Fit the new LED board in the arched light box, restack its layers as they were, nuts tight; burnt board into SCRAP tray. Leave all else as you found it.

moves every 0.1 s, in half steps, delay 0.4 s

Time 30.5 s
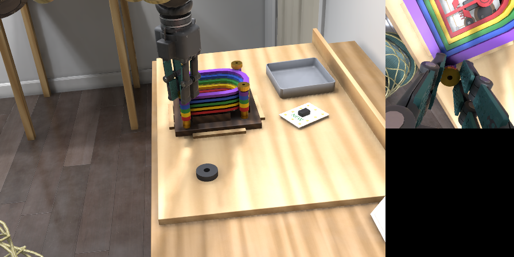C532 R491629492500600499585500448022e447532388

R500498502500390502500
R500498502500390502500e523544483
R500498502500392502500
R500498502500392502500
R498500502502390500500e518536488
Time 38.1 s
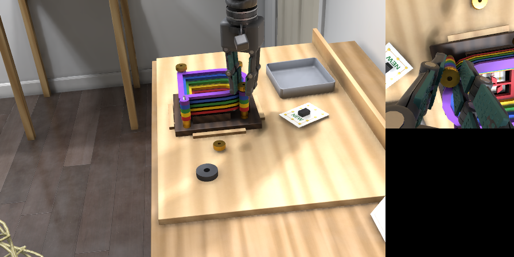C532 R524630498500600500406500535022e440514435

R498500502502380502500e544554432
R498498502500380502500
R500498502500382502500e540554445
R500498502499386504500
R500498500500386502500e532552458
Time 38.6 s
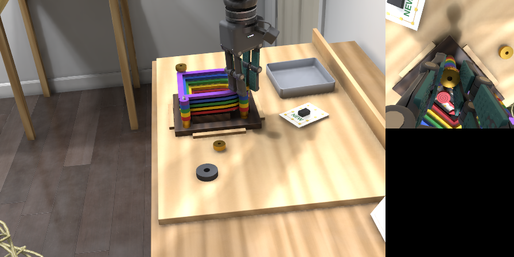C532 R524630498501600500425500434022e449524417

R500498500500386502500
R500498500500388502500e527548468
R500498502500390502500
R500498502500390502500e522542475
R498498502500392500500
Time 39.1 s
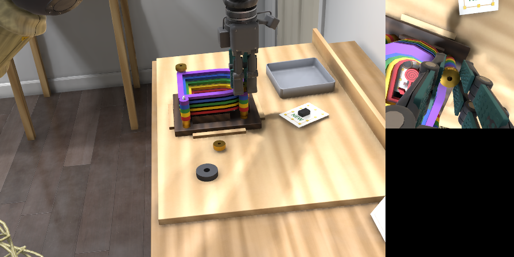C532 R524630498500600500523500403022e459537403

R498498500500392502500e520542477
R498498500500392502500
R500498500500390502500
R500498502500390502500e516536486
R500498502500392502500
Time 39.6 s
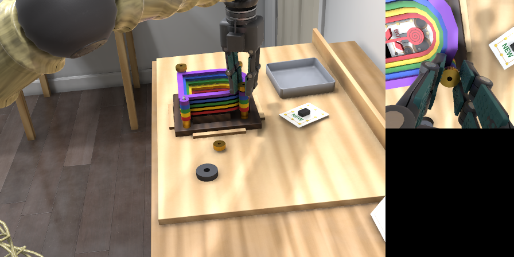C532 R524630498500600499595500469022e465548396

R500498502500396502500
R498498502500396502500e513530492
R498498502500396502500
R498498502500396502500e513530494
R498498502500394502500
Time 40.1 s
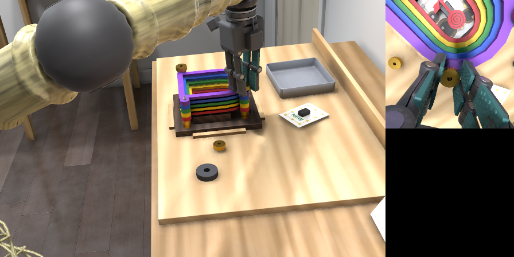C532 R524630498501600500577500563022e469558392

R498498502500404502500
R498498502500442502500
hold
hold
R498498502498502500513
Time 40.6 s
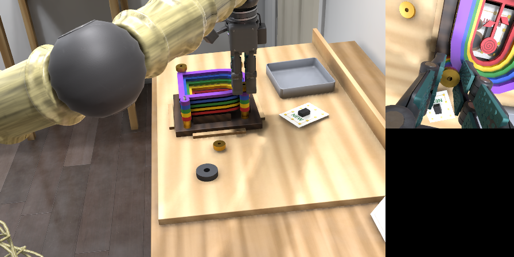C532 R524630497500600500492500600022e472565389

R498498502498506500500e504504503
R500498502500518500500
R500500500500552500500
R500500500500588500500e493480507
R497498504500604500500
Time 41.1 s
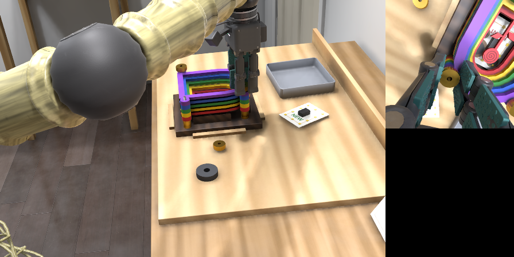C532 R524630497500600500476500597030e473566389

R498498502500606500500e489474508
R498498500500608500500
R500498500500608500500e489472508
R500498500500606500500
R500500502498606498500e488470512
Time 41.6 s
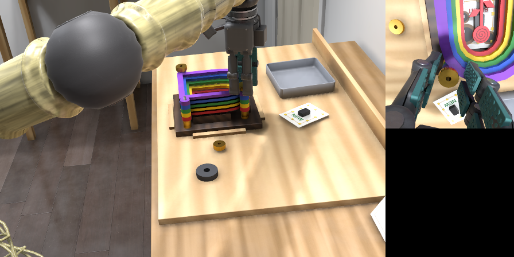C532 R524630498500600500541500591035e471563390

R498500500498606500500
R498498502500608500500e484468514
R500498500500608500500
R500498500500610498500e483462520
R500498502498610498500
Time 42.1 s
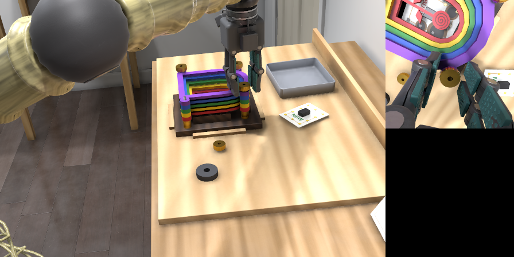C532 R524630498500600500599500515035e468555393

R498500502500612500500e480460525
R498500502500612500500
R498500500500612500500e476460529
R500496500500612500500
R500498500498614500500e472454536
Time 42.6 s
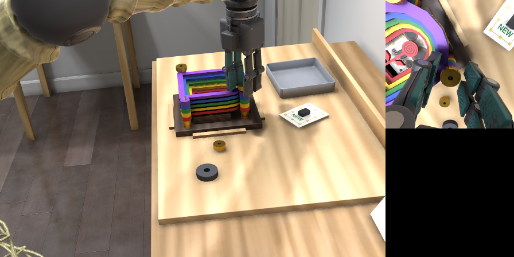C532 R524630498500600500565500424035e463545398

R498498500498616500500
R498500502500618498500e467452548
R500500502500618498500
R500498500498618500500e463454559
R500498500498618500500
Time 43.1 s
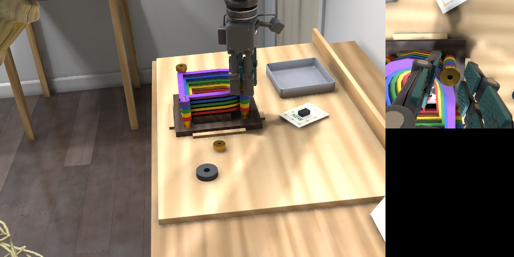C532 R524630498499600500465500406035e457533407

R498500500498616500500e460456569
R498498502500616498477
R500498500500586498500e469472556
R500498500498544500500
R500500500500480500500e509508483
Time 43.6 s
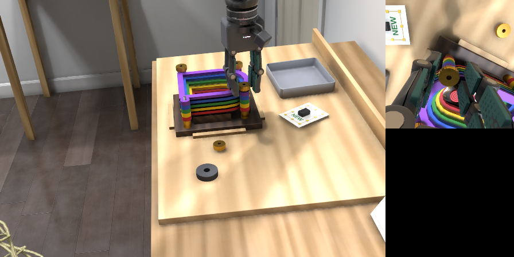C532 R524630498500600500401500489035e447521422

R500500500500420500500
R500500500500388500500e542540423
R500500500500380502500
R500500502502378502500e545550426
R500498502502378502500e545554430
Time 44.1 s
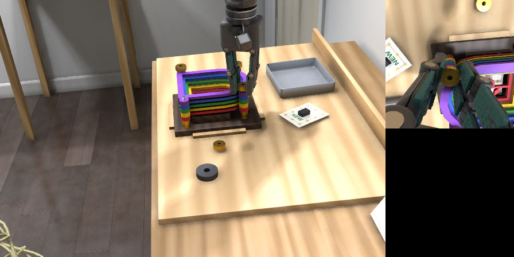C532 R524630498500600500403500523022e441515432

R500498502502380502500
R500498502501384504500e538554447
R500498502500386502500e538556451
R500498502500386502500
R498498500500388502500e530548464
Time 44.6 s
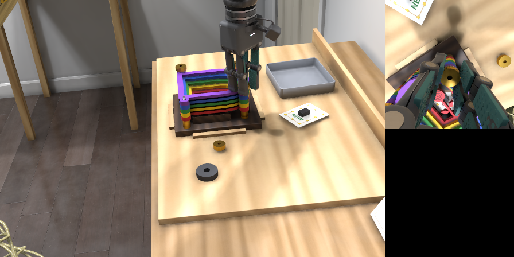C532 R524630498501600499436500423022e452526413

R498498502500388502500
R498498502500390502500e524544473
R498498502500390502500
R500498502500390502500e521542479
R498498502500390502500
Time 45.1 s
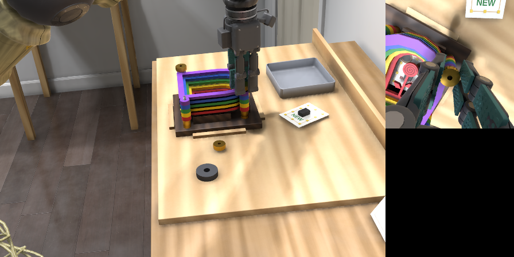C532 R524630498501600500536499407022e460540401

R498498502500392502500e519540483
R498498502500392502500
R498498502500392502500e516536486
R498498502500392502500
R498498502500394502500
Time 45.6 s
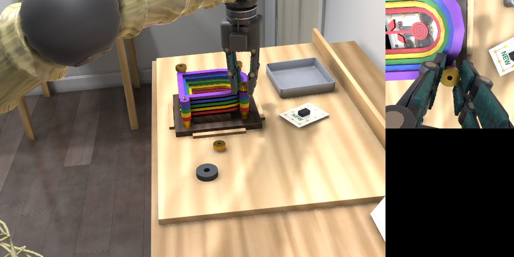C532 R524630498501600500598499483022e466550395

R498498502500394502500e513530492
R498498502500394502500
R498498502500396502500e513530494
R498498502500396502500
R498498502500398502500e511526496
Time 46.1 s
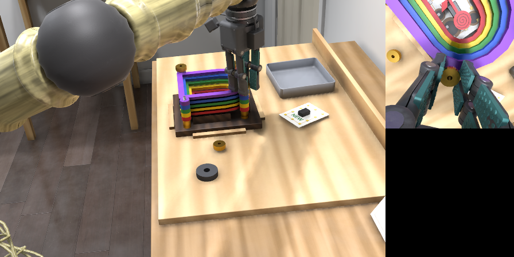C532 R524630497501600500568500573022e470559391

R498498502498430502500
R498498502498472502500
hold
hold
R498498502500506500513
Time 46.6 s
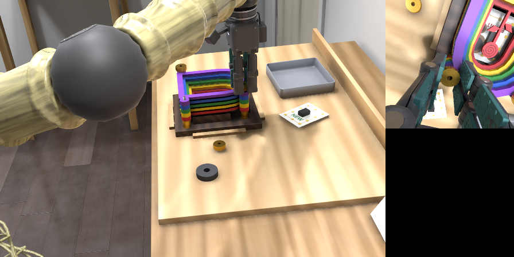C532 R524630497500600500481500598022e473567389

R498498502500518500500
R498498502498552502500
R500500502498588502500e495482509
R500500502500604500500
R500498500500606498500e491476505
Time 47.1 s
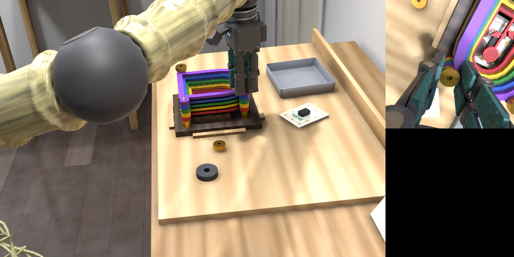C532 R524630498500600501479499598034e473567389

R498496500500606498500
R500500502500608500500e488472510
R500500500500608500500
R500500500500608500500e488470512
R498498500498608500500
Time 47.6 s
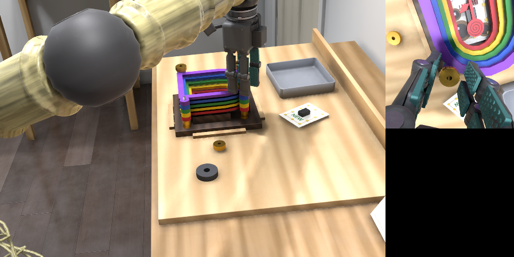C532 R524630498500600500558500581035e471562391

R498498502498606500500e486468514
R500498502500606500500
R500498500500606500500e484466516
R500498500500608498500
R498498502498608498500e479462521
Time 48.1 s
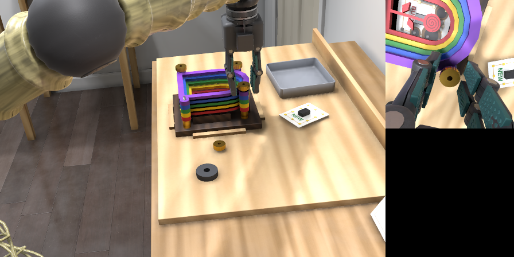C532 R524630498500600500600500495035e467554394

R498498502498610500500
R500500500500612500500e478460529
R500500500500612498500
R498500500500614498500e473454534
R498498502500616500500
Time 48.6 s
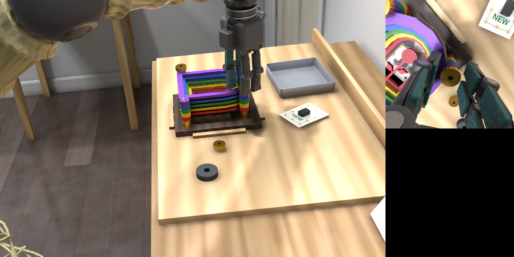C532 R524630498500600500549500413035e463544399

R500498502500618500500e469452546
R500498500498616500500
R498498500498618500500e463452557
R498500502498618498500
R500500502500618498500e460456567
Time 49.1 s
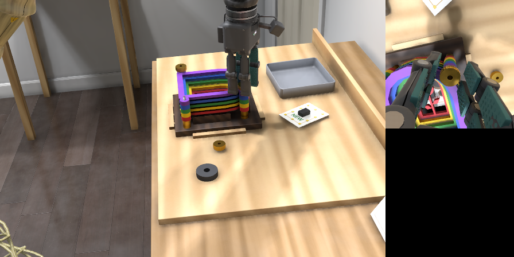C532 R524630498500600500448500415035e455532408

R500498500500616500478e461462569
R500498500500590500500
R500500500498550500500e481484534
R498500500498488500500
R498500500500424500500e526524447
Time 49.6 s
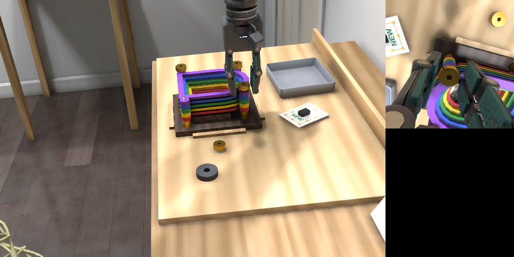C532 R524630498500600500400500508035e445519424

R498500500502388500500e540540423
R498500500502380500500e544546422
R500500502502378502500e545550426
R500500502502378502500e544554432
R500498502502380502500
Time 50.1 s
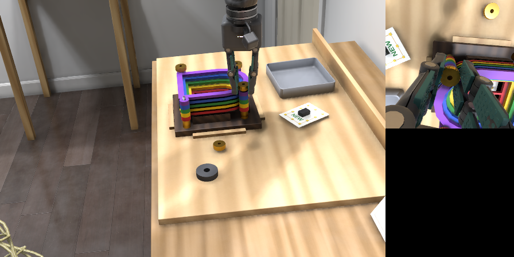C532 R524630498500600499400500504022e444517428

R500498502502380502500e538556445
R500498502500384502500
R500498502500384502500e532554458
R500498502500386502500
R498500502500388502500e529550468
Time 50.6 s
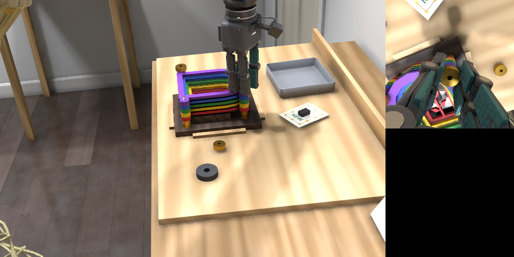C532 R524630498501600500452500412022e454529410

R498498502500390502500
R498498502500390502500e524544475
R498498502500390502500
R498498502500390502500e519540481
R498498502500390502500
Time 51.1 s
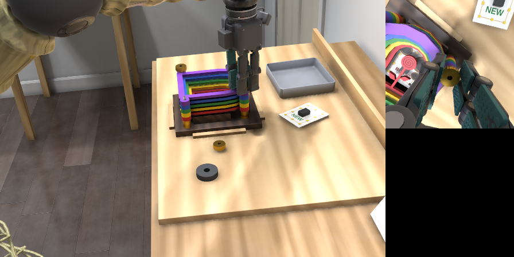C532 R524630498500600500553500415022e462543399

R500498502500390502500e518538485
R498498502500390502500
R498498502500392502500e514532488
R498498502500394502500
R498498502500396502500e514532490
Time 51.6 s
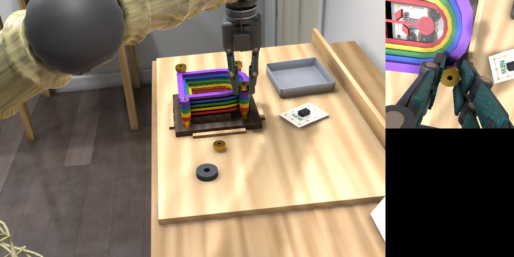C532 R524630498500600500600500501022e467553394

R498498502500396502500
R498498502500396502500
R498498502500394502500e511526496
R498498502500396502500
R498498502500428502500
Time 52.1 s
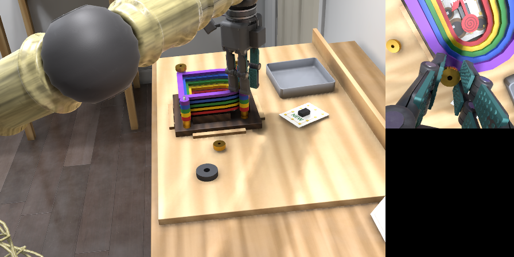C532 R524630498501600499554500584022e471561391

R498498502500468502500
hold
hold
R498498502500506502513e504506503
R498498502500518502500
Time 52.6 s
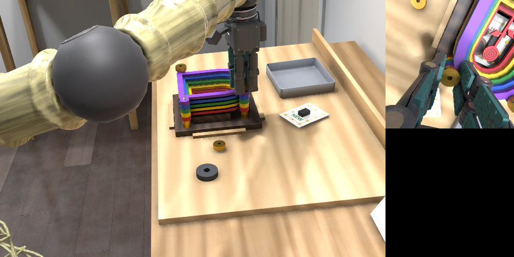C532 R524630498501600500477500597022e473567389

R500498502500554500500
R500498502500588500500e493480507
R498500500500604500500
R500500500500608500500e491476507
R500498500500608500500
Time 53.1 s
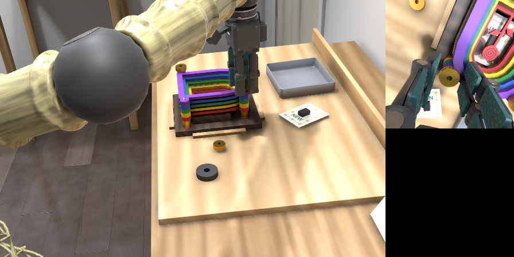C532 R524630498500600500486500599035e473568389

R498498502500606500500e490472511
R498498502498606500500
R498500500498608500500e488472512
R500498500500608498500
R500500500500606498500e486470512
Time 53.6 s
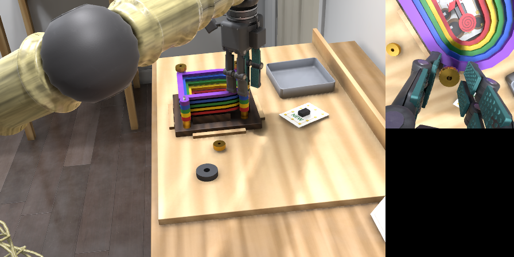C532 R524630498500600500573500568035e471561391

R500498502500606500500
R498500502500606500500e483466518
R500498500500608500500
R498498500500610500500e481462519
R500498502498612500500
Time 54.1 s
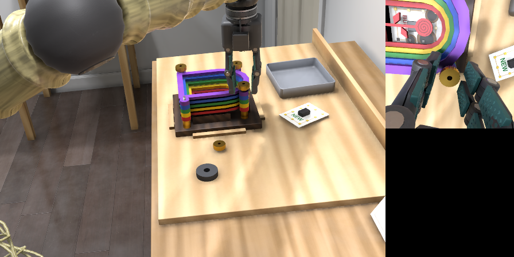C532 R524630498500600500597500476035e467553394

R500500500498610500500e478458527
R498498500498610498500e476460527
R498498500500614498500
R500498502500616500500e470452540
R500500502500618500500
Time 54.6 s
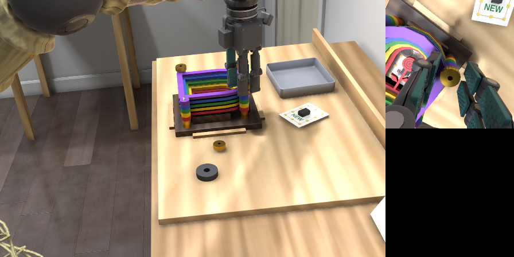C532 R524630498499600500530500405035e462542400

R500500500498618498500e466452550
R498498500498616498500
R498498502500618500500e463454561
R500498502500618500500
R500500500498616500477e459458571
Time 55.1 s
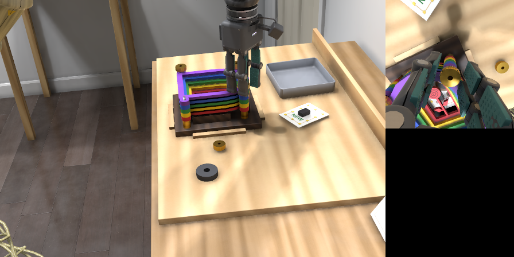C532 R524630498500600500430500428035e454530410

R500498500498590498500
R498500500500550498500
R498500500500488500500e506506487
R498500500500424502500
R498500500500388502500e541540427
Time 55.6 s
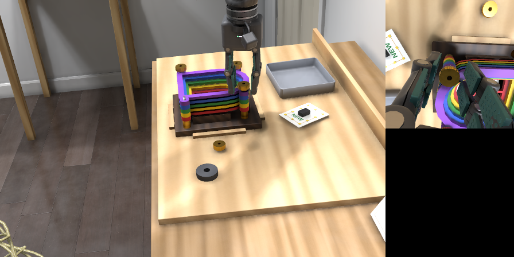C532 R524630498500600500404500527032e444518427

R500500500502378502500
R500500502502378502500e545552426
R500500502502378502500
R500500502502380502500e539556439
R500498502502382502500
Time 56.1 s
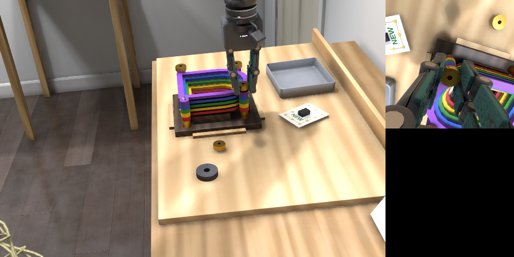C532 R524630498500600499402500482022e446520423

R500498502502384502500e535556453
R500498502500384502500
R500498502500386502500e532552464
R498498502500388502500
R498498502500390502500e524546473
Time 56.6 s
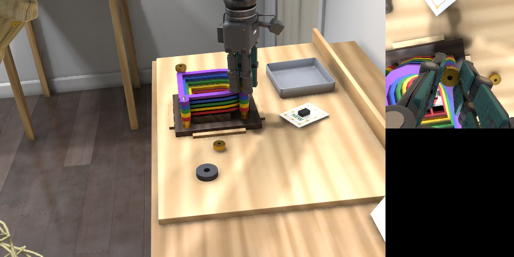C532 R524630498501600500471500404022e456533407

R498498502500390502500
R498498502500390502500e521542479
R498498502500390502500
R498498502500390502500e518536485
R498498502500390500500
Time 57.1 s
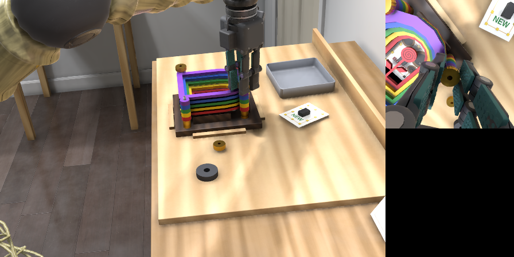C532 R524630498500600500569500427022e463545398

R498498502500392502500e514534486
R498498502500392502500
R498498502500394502500e514532490
R498498502500394502500
R500498502500394502500e512530490
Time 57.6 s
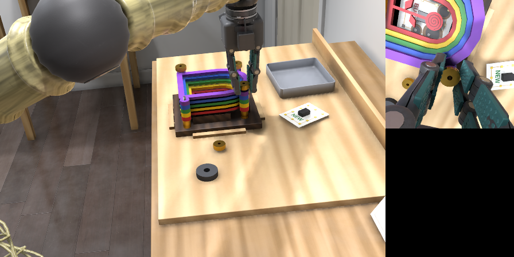C532 R524630498500600500598500521022e468555393

R500498502500396502500
R498498502500396502500
R498498502500398502500e511526496
R498498502500426502500
R498498500500468502500
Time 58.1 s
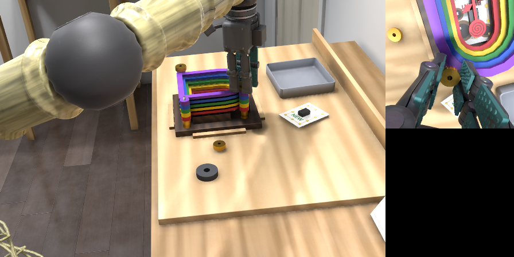C532 R524630498501600500537500593022e471563390

hold
hold
R498498502500506500513
R498498502500518500500
R500498502500552502500
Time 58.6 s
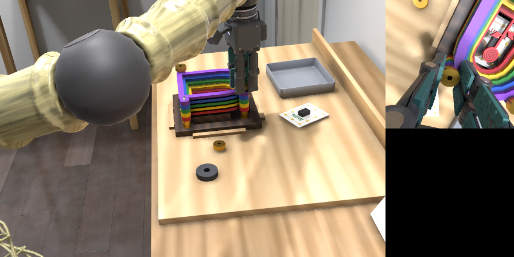C532 R524630498500600500476500597022e473568389

R500500500500586502500e493482505
R498500500500604500500
R498500500500608498500e491478507
R500496502498606500500
R500500502500606500500e491474509
